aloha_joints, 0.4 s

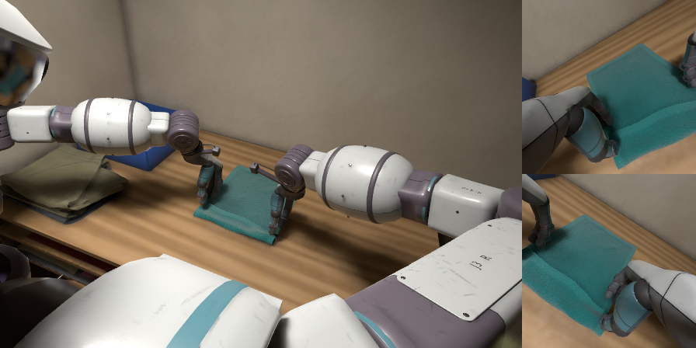R joints 107 44 -108 109 66 -63 73, 656 -107 39, -30 6 -95, 95 3 -30, 34, tips 21 31 153, 30 85 155, 6 85 154. L joints 89 46 -84 107 60 -73 64, 677 128 41, -29 -8 -95, -96 2 29, 35, tips 22 -30 153, 30 -85 155, 6 -86 155. Torso joints 518. Base. Camera 18 -248 683, 77 24 -58, 36 -93 9
[1.553, 0.811, -1.464, 1.860, 1.054, -1.271, 1.111, 0.29, 0.022, -0.030, 0.153, 0.030, -0.085, 0.155, 0.006, -0.086, 0.155, 1.875, 0.762, -1.887, 1.905, 1.148, -1.091, 1.281, 0.29, 0.021, 0.031, 0.153, 0.030, 0.085, 0.155, 0.006, 0.085, 0.154, 0.518, 0.000, 0.000, 0.000]

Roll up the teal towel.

[1.553, 0.811, -1.464, 1.866, 1.039, -1.269, 1.117, 0.29, 0.022, -0.030, 0.153, 0.030, -0.085, 0.154, 0.006, -0.086, 0.154, 1.872, 0.767, -1.887, 1.917, 1.119, -1.086, 1.299, 0.29, 0.022, 0.030, 0.154, 0.030, 0.085, 0.155, 0.006, 0.085, 0.155, 0.518, 0.000, 0.000, 0.000]
